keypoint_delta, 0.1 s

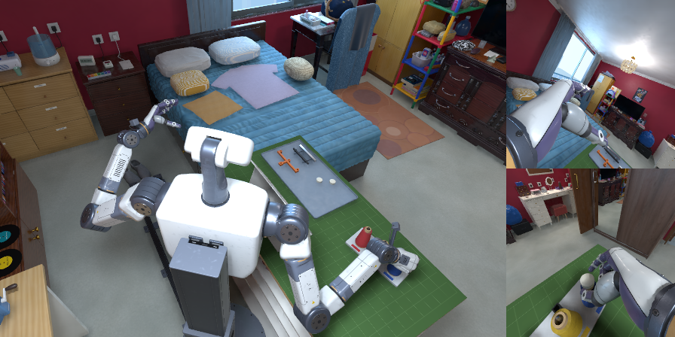R 634 1131 655, 33 77 54, 86 -1 -51, 25, tips 14 19 124, 16 74 125, 7 44 64, -10 43 57, -22 41 52. L -296 812 1119, 95 16 28, 19 42 -89, 96, tips 15 12 123, 21 -106 124, 4 -106 125, -13 -107 122, -28 -104 102. Base. Camera 1276, 2 71 70, 100 -3 0

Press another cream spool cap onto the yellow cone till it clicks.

R493480519489499507510499496t500493501i499507500m500500507r500498505l501499503 L500500500 B500500500
